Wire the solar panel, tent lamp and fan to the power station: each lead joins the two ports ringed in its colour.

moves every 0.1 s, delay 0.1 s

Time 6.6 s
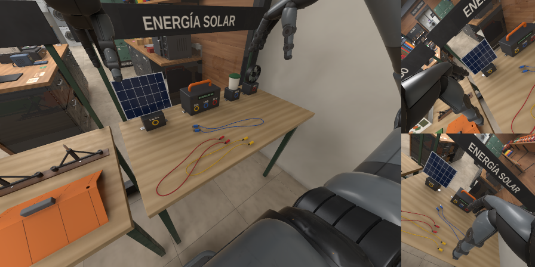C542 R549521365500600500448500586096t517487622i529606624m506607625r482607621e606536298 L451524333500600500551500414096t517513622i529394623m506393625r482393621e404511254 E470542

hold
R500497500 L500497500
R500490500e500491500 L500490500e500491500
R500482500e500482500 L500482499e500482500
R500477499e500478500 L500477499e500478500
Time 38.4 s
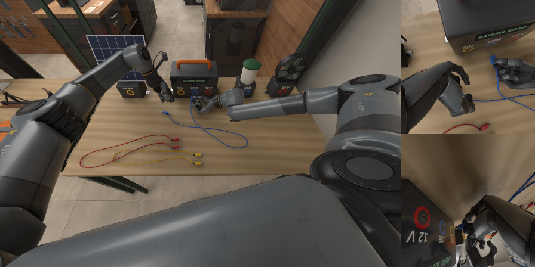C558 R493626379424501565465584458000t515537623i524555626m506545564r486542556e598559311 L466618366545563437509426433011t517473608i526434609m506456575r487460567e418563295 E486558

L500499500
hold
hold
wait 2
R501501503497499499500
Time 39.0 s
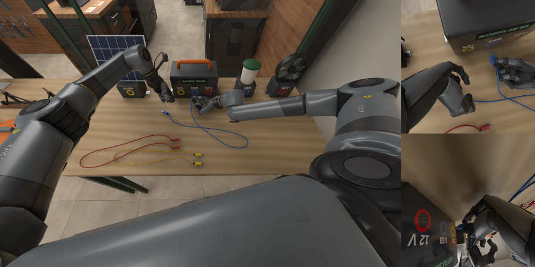C558 R493626379424500565464583458000t515537623i524555626m506545564r486542556e598560311 L466619366545563437509426433011t517473608i526434609m506456575r487460567e418563296 E486558

R503502508494499498500
R504501511494499498500
R504501510495499499500
R503500508
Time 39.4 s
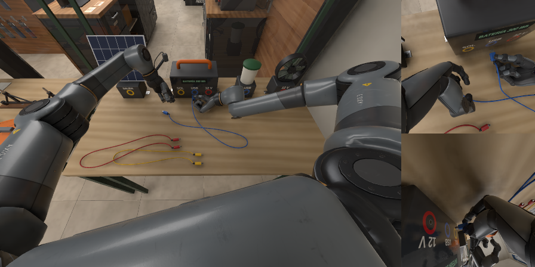C558 R494627382424506564466581453000t515537623i524555626m506545564r486542556e594552315 L466619366545563437509426433011t517473608i526434609m506456575r487460567e418563296 E486558

R501499507
R501500504
hold
R500500500
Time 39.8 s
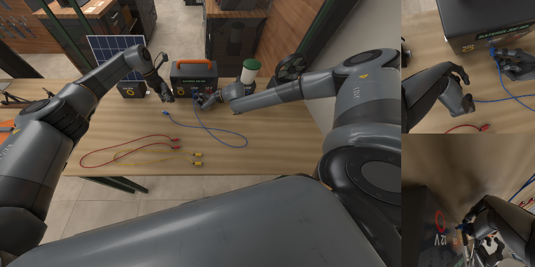C558 R495627385423507564466580451000t515537623i524555626m506545564r486542556e591548318 L466619366545563437509426433011t517473608i526434609m506456575r487460567e418563296 E486558

hold
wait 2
R501500500
R501500502
R501500503
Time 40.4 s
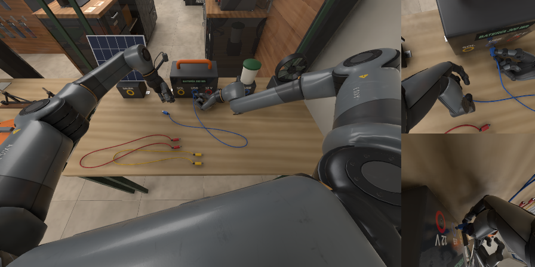C558 R495627385423507564466580451000t515537623i524555626m506545564r486542556e591548318 L466619366545563437509426433011t517473608i526434609m506456575r487460567e418563296 E486558

R500499503499500501500
R499499503497500502500
R499499503497500502500
R500499504497500502500
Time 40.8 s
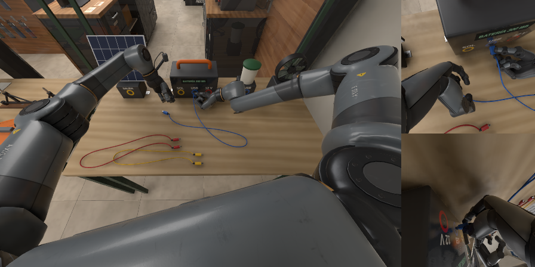C558 R495627387423507564465578449000t515537623i524555626m506545564r486542556e589548319 L466619366545563437509426433011t517473608i526434609m506456575r487460567e418563296 E486558

R500499505497501502500
R500500505498501502500
Re496497503 Le500499500
hold
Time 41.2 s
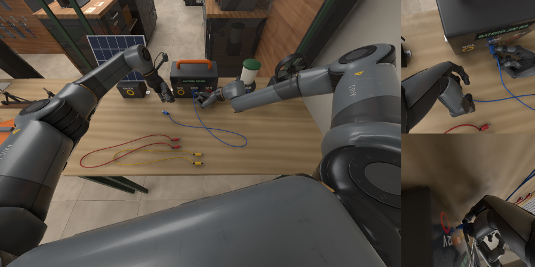C558 R495627387423507564462575446000t514538623i524555626m506545564r486542556e588547320 L466618366545563437509426433011t517473608i526434609m506456575r487460567e418563296 E486558

hold
R499500504
Rt508522491i498474487
R500500504502500498500t509523491i498473486
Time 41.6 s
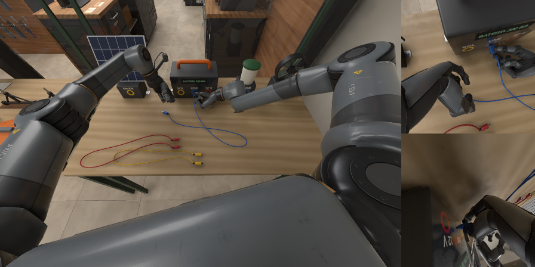C558 R495627387423507564462575446000t514538623i524555626m506545564r486542556e588546320 L466619366545563437509426433011t517473608i526434609m506456575r487460567e418563296 E486558

R500501505503500497500
R499500506501500499500
R499499508498501502500
R499499510497501503500
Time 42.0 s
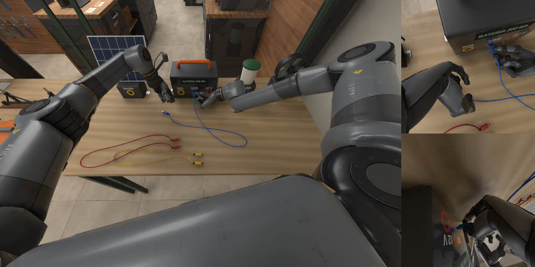C558 R495627388423507563464577447000t514538623i524555626m506545564r486542556e587546320 L466619366545563437509426433011t517473608i526434609m506456575r487460567e418563296 E486558

R499499511497501503500
R499498512497501502500
R498498512498501502500
hold
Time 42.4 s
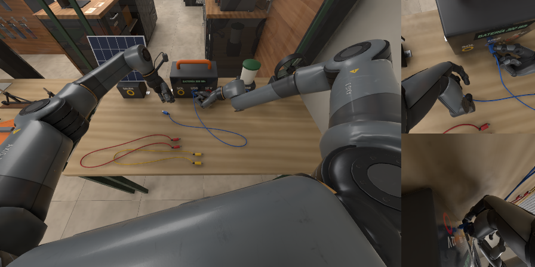C558 R495627389423508563461572443000t513539623i524555626m506545564r486542556e586546321 L466618366545563437509426433011t517473608i526434609m506456575r487460567e418563296 E486558

Rt507522491i498474487 L498502502
hold
R497499510
hold
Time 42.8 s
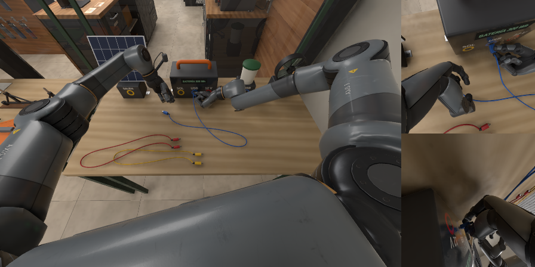C558 R495627389423508564460572443000t511541622i524556626m506545564r486542556e585546321 L465619366545563437509426433011t517473608i526434609m506456575r487460567e418563296 E486558

R498497508t510520492i498473486 L501500501
R498497508502500499500t511520491i498472485
R498498508504500497500 L500501501
hold
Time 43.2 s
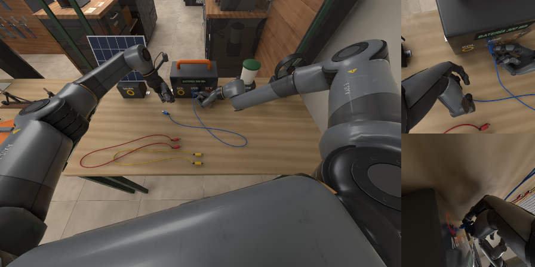C558 R495627390423508563461573444000t510543621i524556626m506545564r486542556e585546322 L466618366545563437509426433011t517473608i526434609m506456575r487460567e418563296 E486558

R498497509501501500500
R498497510500501502500
R498497510500500502500
R498497510500500501500
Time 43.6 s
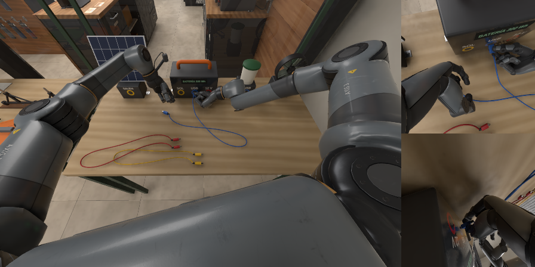C558 R495627390423508564461573444000t510544621i524556626m506545564r486542556e585547322 L466619366545563437509426433011t517473608i526434609m506456575r487460567e418563296 E486558

Rt512518493i498470485
hold
hold
R498498506
R499499503
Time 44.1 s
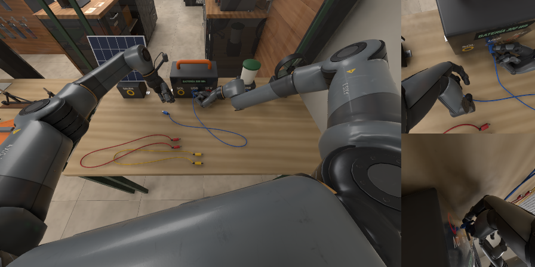C558 R495627390423508563461572443000t510544621i524557626m506545564r486542556e585546322 L466619366545563437509426433011t517473608i526434609m506456575r487460567e418563296 E486558

R499499502
R499500502
R499500502t513520492i498470484
R499499502
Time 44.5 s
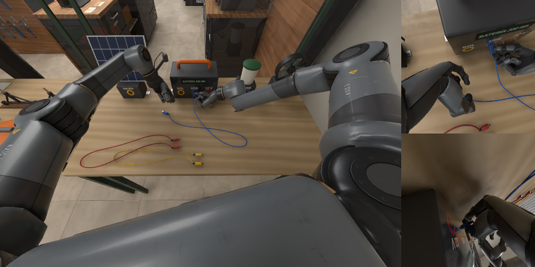C558 R495627389423507564460573444000t510542621i524555626m506545564r486542556e586547321 L466619366545563437509426433011t517473608i526434609m506456575r487460567e418563296 E486558

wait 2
Rt512520492i498472485
Rt507510497i499486494
Rt500499500i500499500
Ri500501500
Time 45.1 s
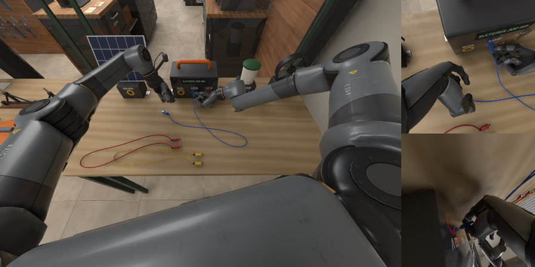C558 R495627389423507564460573444000t510542622i524556626m506545564r486542556e586547321 L466619366545563437509426433011t517473608i526434609m506456575r487460567e418563296 E486558

Rt500498500i500501500
Rt501498500i500501499
Rt501497500i500502499
R500500500t504489501i501508499m500499504r500499504
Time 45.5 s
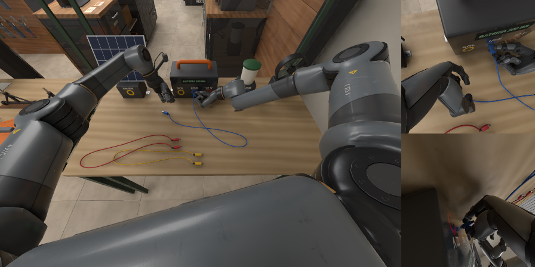C558 R495627389423507564460573444000t509539622i524558626m506545564r486542556e586547321 L466619366545563437509426433011t517473608i526434609m506456575r487460567e418563296 E486558

Rt507487502i501509499m500498507r500498506
Rt506490501i500506499m500498507r500498508
Rt504497501i500501500m500500506r500499506
Ri500498500m500501505r500500505
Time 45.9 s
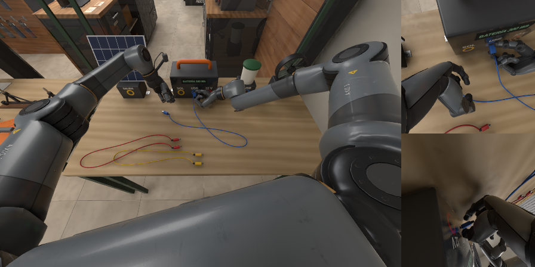C558 R495627389423507563460573444009t514529623i525566624m506543570r487540563e586547321 L466619366545563437509426433011t517473608i526434609m506456575r487460567e418563296 E486558

Rt503498501
R501500500m500500502
R501500499t504498501
R500500497500500497500
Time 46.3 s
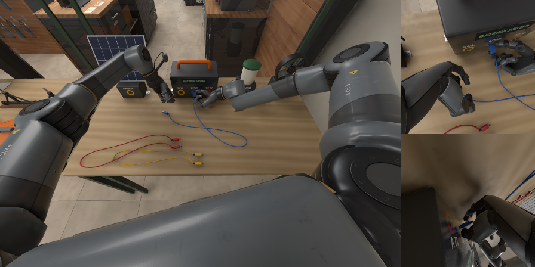C558 R495627389423507564460573444008t516530623i525564625m506544575r487541566e586547321 L466619366545563437509426433011t517473608i526434609m506456575r487460567e418563296 E486558

R499500495502500494500t503498501
R499499493503500492500t501499500
R498499491503499491500t499500500
R498499491502499491500t498501499
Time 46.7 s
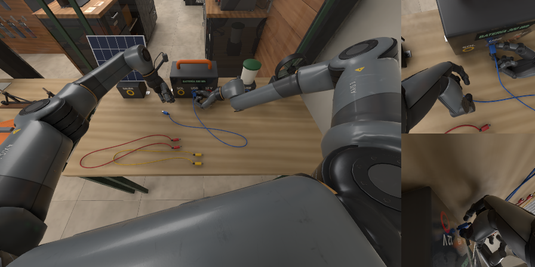C558 R495627387424512564468578446010t519528624i525564625m506544575r487541567e587545320 L466619366545563437509426433011t517473608i526434609m506456575r487460567e418563296 E486558

R498499493502500492500
R499499495501500494500t499501500
hold
hold
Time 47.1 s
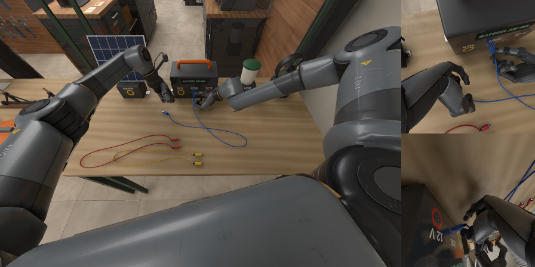C558 R495627384425519564476582448009t517529623i525564625m506544575r487541567e587540320 L466619366545563437509426433011t517473608i526434609m506456575r487460567e418563296 E486558

hold
Rt500501500
R499500500t500506500i500496500
R498500500
Rt500505500i500496500
Rt500505500i500496500
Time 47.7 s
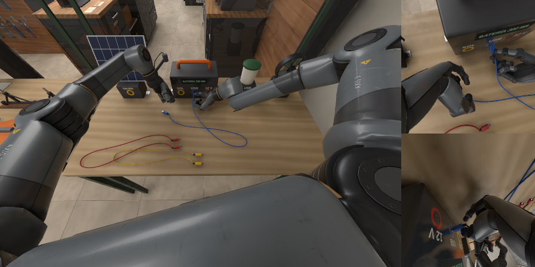C558 R494627384425519564476582448003t517533624i525562625m506544575r487541567e586540320 L466619366545563437509426433011t517473608i526434609m506456575r487460567e418563296 E486558

Rt500505500i500496500
Rt500501500i500496500
Rt500502499i500498500
Rt501511497i499491497m500500499r500500499
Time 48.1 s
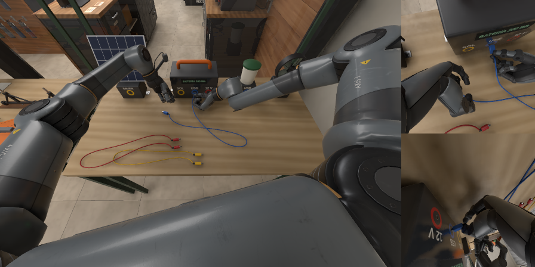C558 R494627384425519564476582448000t517536624i525558625m506544575r487541567e586540320 L466619366545563437509426433011t517473608i526434609m506456575r487460567e418563296 E486558

R499499500t502519493i499484493m500500497r500500497
R499498500t503525490i498478489
R500498502499499500500t503519493i499482492m500500497r500500497
R500499503498499500500t502511496i499490496m500500497r500500497
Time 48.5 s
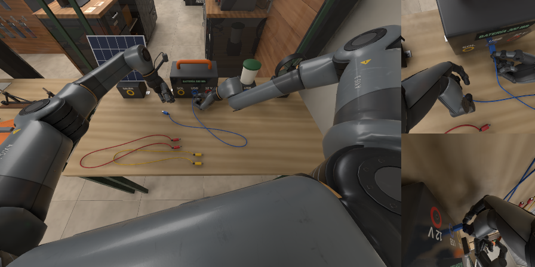C558 R494627384425519564476582448000t516540623i524556624m506544572r487541564e586540320 L466619366545563437509426433011t517473608i526434609m506456575r487460567e418563296 E486558

R499499504498499500500t503511496i499489496m500500497
R499499506498499500500t504513495i499487494m500500497r500500497
R500499508497499500500t505516494i499484493m500500497r500500497
R500499509497500500500t505518493i498481491m500500497
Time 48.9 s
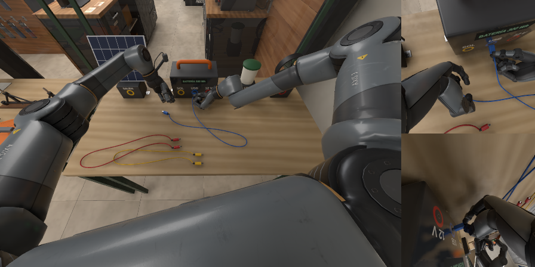C558 R494627385424521562477580445000t513542622i524556624m506544569r487541561e582537322 L466619366545563437509426433011t517473608i526434609m506456575r487460567e418563296 E486558

R499498509498500500500t506519492i498479490m500500497r500501497
R499498509t507520491i498477488m500500497
R500498509500500500500
R500498508m500501498r500501499
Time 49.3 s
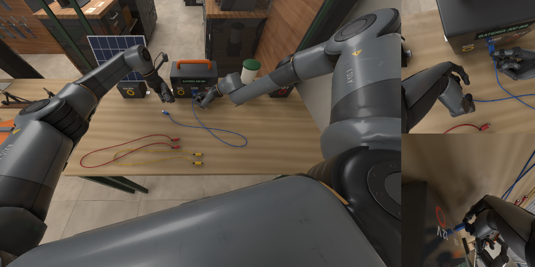C558 R494627386423523560477577441000t512544621i524556624m506544565r487541558e579535323 L466619366545563437509426433011t517473608i526434609m506456575r487460567e418563296 E486558

Ri498476488
hold
hold
R500497508
R501496508
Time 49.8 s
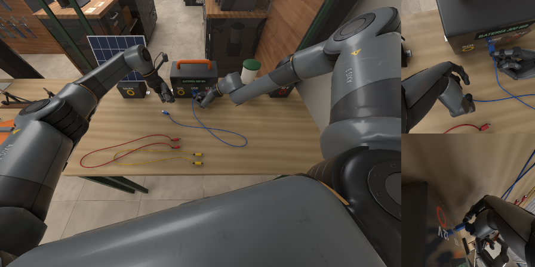C558 R494627386423524560478577440000t512545621i524557624m506545563r486542557e579535323 L466619366545563437509426433011t517473608i526434609m506456575r487460567e418563296 E486558

R502495508
R502495509
hold
R500496510
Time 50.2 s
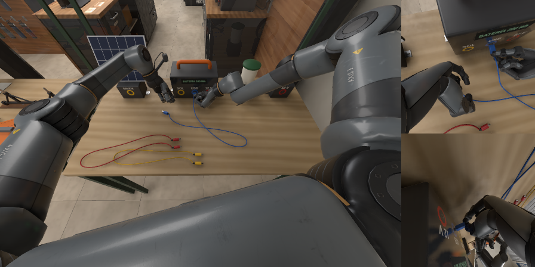C558 R495626386423524559478577440000t512545621i524557624m506545563r486542557e579534323 L466619366545563437509426433011t517473608i526434609m506456575r487460567e418563296 E486558

hold
R499497510
hold
hold
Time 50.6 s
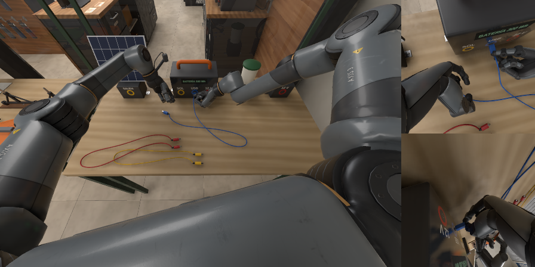C558 R495626386423524559478577440000t512545621i524557624m506545563r486542557e579534323 L466619366545563437509426433011t517473608i526434609m506456575r487460567e418563296 E486558

R500496511
R500496512t508519491i498475487
R499496512
R499496513i498474487
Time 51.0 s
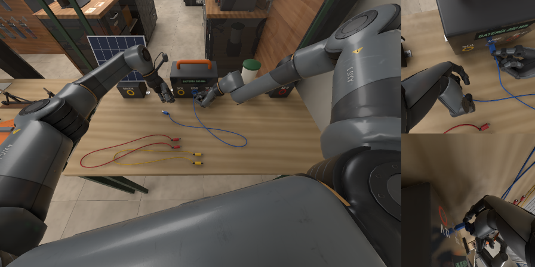C558 R495626387423524559478577440000t512546621i524558625m506545563r486542557e579534324 L466619366545563437509426433011t517473608i526434609m506456575r487460567e418563296 E486558

hold
hold
hold
hold
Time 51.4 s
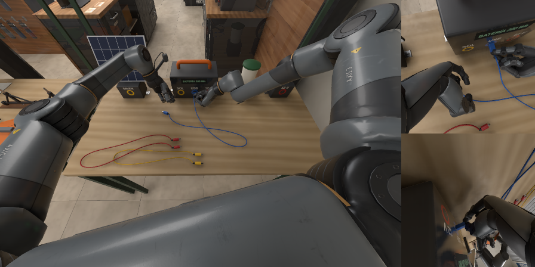C558 R495626387423524559478577440000t512546621i524558625m506545563r486542557e578534324 L466619366545563437509426433011t517473608i526434609m506456575r487460567e418563296 E486558

R500498506e498497500
R500499503e501498499
R500500501
R500500500
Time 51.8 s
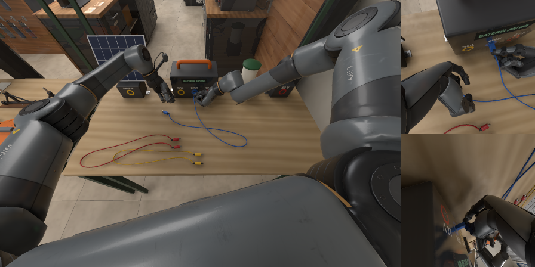C558 R495626387423524560477577440000t513546621i524557625m506545563r486542557e578533323 L466619366545563437509426433011t517473608i526434609m506456575r487460567e418563296 E486558

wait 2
Rt507520491
Rt506512495i499483492m500500503r500500502
Rt505495500i500498498m500500506r500498506
Rt504484502i501508500m500497509r500498507
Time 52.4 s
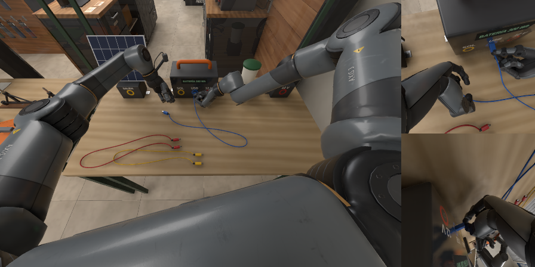C558 R495626387424523560477577441000t512544621i524556624m506545564r486542557e579533323 L466619366545563437509426433011t517473608i526434609m506456575r487460567e418563296 E486558

Rt505483502i501510501m500499508r500499505
Rt504483502i501510501m500500506r500500505
Rt501493501i500505501
Rt500499500i500501500
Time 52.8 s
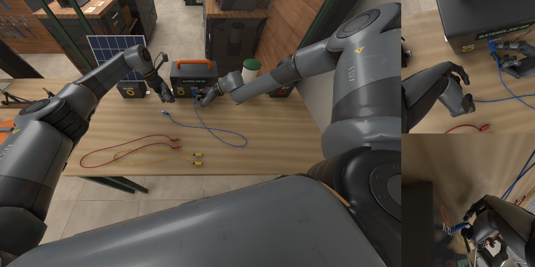C558 R495626387424523560477578441010t517528623i525565625m506543573r487541564e579533323 L466619366545563437509426433011t517473608i526434609m506456575r487460567e418563296 E486558

Ri500499500
R500500499
R500500498
R500500497
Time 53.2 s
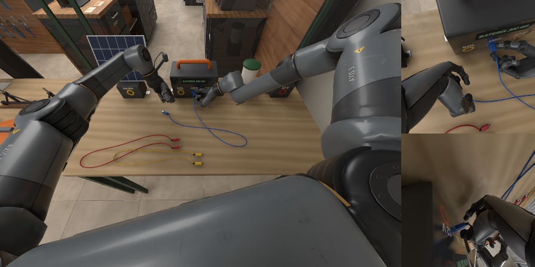C558 R495626387424523560477578441012t517527623i525566625m506544575r487541566e579534323 L466619366545563437509426433011t517473608i526434609m506456575r487460567e418563296 E486558

R500500497
hold
hold
hold
R504498491 L496498496500498500500
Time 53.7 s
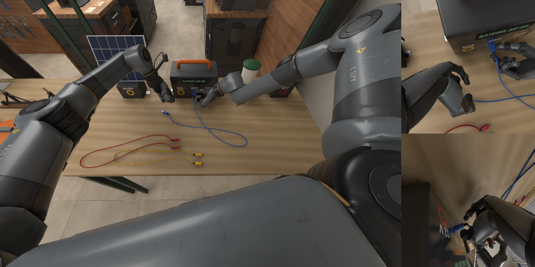C558 R495626386424523560477578441012t517527623i525566625m506544575r487541566e580534322 L466619366545563437509426433011t517473608i526434609m506456575r487460567e418563296 E486558

R508495482 L492496492501496500500
R511488479 L489494488501494500500
R513481479501499499500 L487492485501493500500
R520476478502497498500 L485492484501492500500
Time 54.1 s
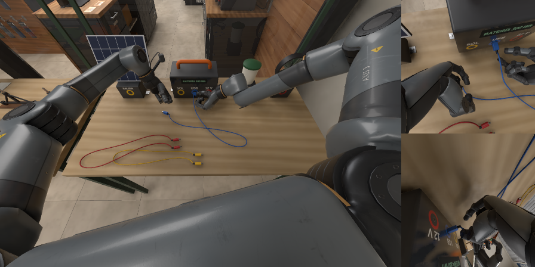C558 R498623380424523560477578441012t517527623i525566625m506544575r487541566e586531319 L463617363549563440513427433011t517473608i526434609m506456575r487460567e411563292 E486558

R528472478503495498500e526477473 L484492483501491501500
R536473480506491496500e529482469 L484491482501491501500
R542476482508488494500e530488466 L484491482501491500500
R544478484509486494500e531495463 L484491483501491500500
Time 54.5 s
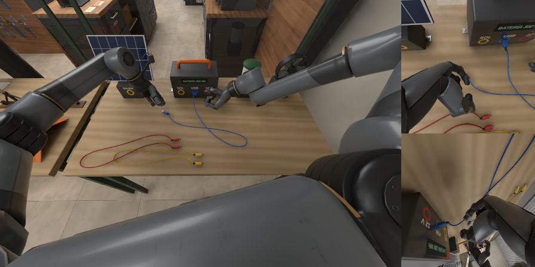C558 R510612370420523556485582445012t517527623i525566625m506544575r487541566e597522307 L456614356555565448522428434011t517473608i526434609m506456575r487460567e398561283 E486558

R546480485509485494500e531501460 L484492483501491500500
R545480484509486493500e530508458 L484491483501491500500
R545479484509486493500e528514456 L484491482501491501500
R547479484509486493500 L484492482501491501500
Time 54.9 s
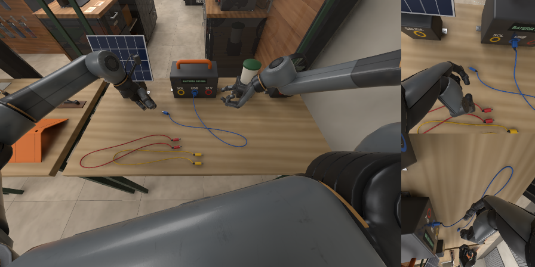C558 R528603362412524541503589455012t517527623i525566625m506544575r487541566e611523290 L449610349562566458532430436011t517473608i526434609m506456575r487460567e387559272 E486558

R546480484509486493500 L484492483501492500500
R545479485509485493500e512509462 L485492484501492500500
R545479485508485493500e508504468 L487493486501493501500
R546479484508486493500 L488494488501494501500
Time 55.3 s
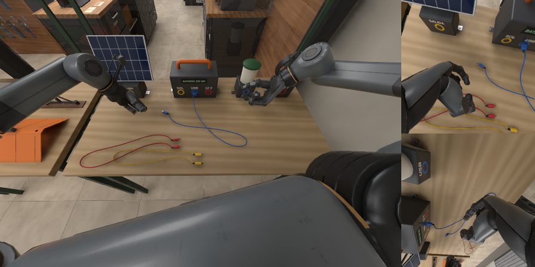C558 R547593355407527526520594471012t517527623i525566625m506544575r487541566e619529272 L443607342566568468541432439011t517473608i526434609m506456575r487460567e380556262 E486558

R544478485509486493500 L490495490501495500500
R543479485509486493500 L492496491500496500500
R539480486508487494500 L494497493500496500500
R532484489506490495500
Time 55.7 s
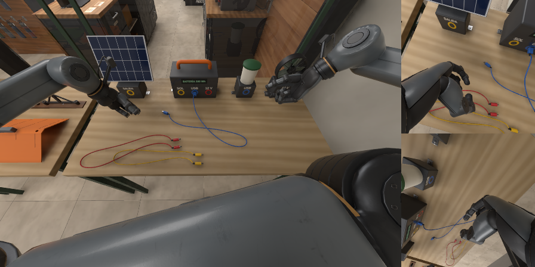C558 R566585347407534511533594489012t517527623i525566625m506544575r487541566e621531258 L438605337568569475546433442011t517473608i526434609m506456575r487460567e377553255 E486558

R523489492504493496500 L499500499
R512494497502496498500
R504498499
hold
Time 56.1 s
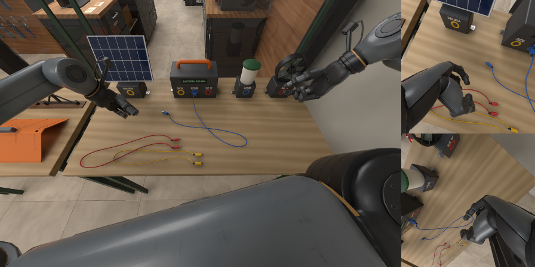C558 R576580343408539504539592500012t517527623i525566625m506544575r487541566e621532253 L438604336569569476547433443011t517473608i526434609m506456575r487460567e376552253 E486558

R500500500
B501500500
B510500500
B525500501
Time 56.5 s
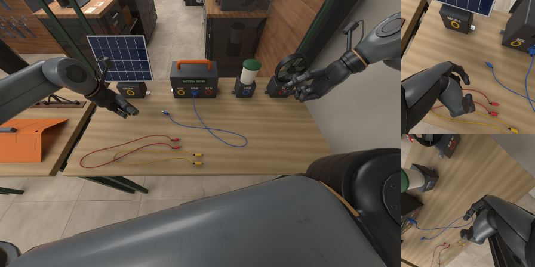C558 R576579343408539503539592500012t517527623i525566625m506544575r487541566e621532253 L438604336569569476547433443011t517473608i526434609m506456575r487460567e376552253 E486558

B537500501
B540500501
B534500500
B519500500
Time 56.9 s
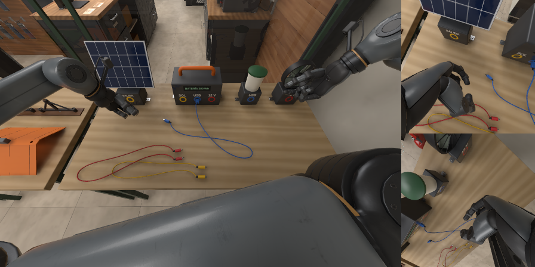C559 R576580343408539503539592499012t517527623i525566625m506544575r487541566e622532249 L438605336569568476547433443011t517473608i526434609m506456575r487460567e377552250 E486558

hold
hold
hold
hold
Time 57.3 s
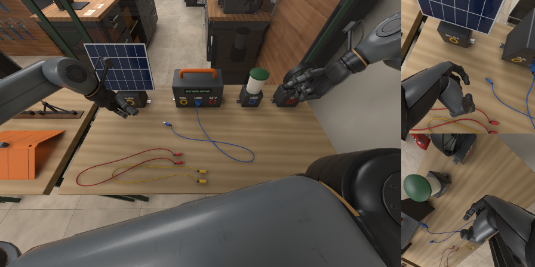C558 R576579344408539503539592500012t517527623i525566625m506544575r487541566e621532254 L438604337569569476547433443011t517473608i526434609m506456575r487460567e376552254 E486558

hold
hold
L500499499
hold
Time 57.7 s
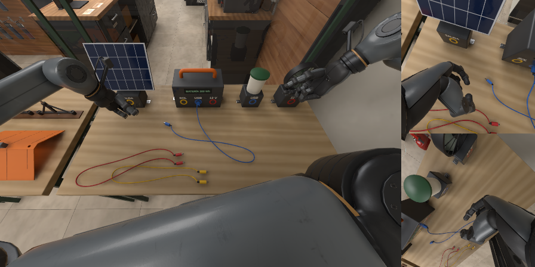C559 R576580343408539503539592499012t517527623i525566625m506544575r487541566e622532252 L438605336569568476547433443011t517473608i526434609m506456575r487460567e376552252 E486558

hold
R485502498503499498500
R470505496507497495500
R459506492509496493500
